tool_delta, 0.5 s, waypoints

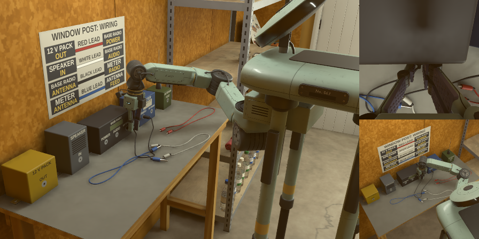R -179 629 1398, -9 99 4, 43 0 90, 13. Base. Camera 1531, 1 39 92, 100 -3 0

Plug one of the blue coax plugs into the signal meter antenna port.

R498500497500501500511 B500500500
